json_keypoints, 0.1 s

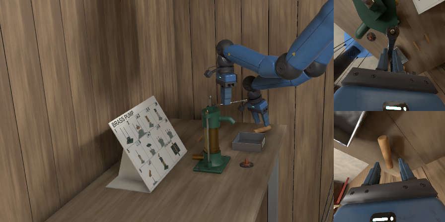R 464 -419 845, -20 -28 -94, 82 -57 -1, 52. L 561 -86 1037, 2 -1 -100, 64 -77 2, 14. Base. Camera 139 1584 1497, 37 -89 -27, -93 -37 -6
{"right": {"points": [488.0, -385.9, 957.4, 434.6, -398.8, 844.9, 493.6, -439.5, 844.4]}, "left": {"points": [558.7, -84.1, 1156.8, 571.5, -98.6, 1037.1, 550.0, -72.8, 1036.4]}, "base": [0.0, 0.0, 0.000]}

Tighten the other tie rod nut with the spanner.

{"right": {"points": [486.5, -383.4, 959.5, 433.3, -396.7, 846.9, 492.2, -437.3, 846.6]}, "left": {"points": [551.4, -73.6, 1155.3, 557.0, -81.4, 1035.3, 545.8, -64.9, 1035.4]}}
